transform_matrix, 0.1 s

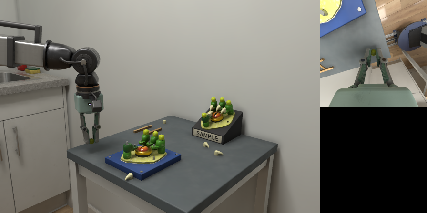R 465 -394 47, 1 0 -100, -94 34 -1, 14. Base. Camera 0 -1083 366, 72 64 -27, 67 -74 1
matrix: -0.340 -0.941 0.007 0.465 -0.941 0.340 0.001 -0.394 -0.003 -0.006 -1.000 0.047; gripper: 0.014
base: 0.000 0.000 0.000

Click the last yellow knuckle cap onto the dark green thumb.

matrix: -0.340 -0.940 0.004 0.472 -0.940 0.340 0.001 -0.465 -0.002 -0.004 -1.000 0.080; gripper: 0.008
